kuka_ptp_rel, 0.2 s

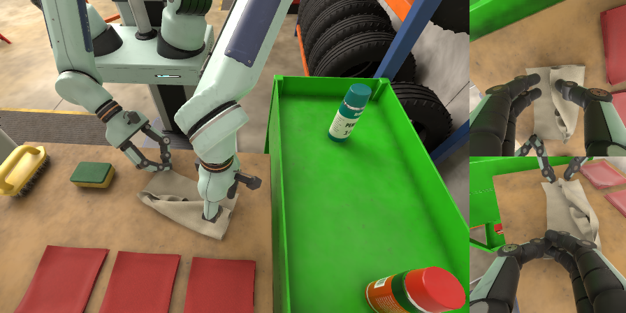R joints -61 67 -40 118 115 54 -69, 524 199 829, 31 64 -70, 91 -42 1, 0, tips 0 -3 173, 15 4 177, -15 3 175. L joints 37 49 39 86 148 -77 28, 631 373 846, -4 -2 -100, 96 -26 -4, 25, tips 0 24 176, 15 -23 178, -15 -23 178. Torso joints 491. Camera 872 433 1345, -60 -6 -80, -8 100 -2

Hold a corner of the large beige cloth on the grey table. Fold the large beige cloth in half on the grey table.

L: PTP_REL {A1 -1.08, A2 2.30, A3 0.46, A4 -5.46, A5 3.80, A6 -4.51, A7 -2.02}
L: GRIP(18.9)
L: SET_thumb({thumb_x 0.0, thumb_y 3.8, thumb_z 2.6})
L: SET_index({index_x 0.0, index_y 0.1, index_z 2.5})
L: SET_middle({middle_x 0.0, middle_y 0.7, middle_z 1.8})
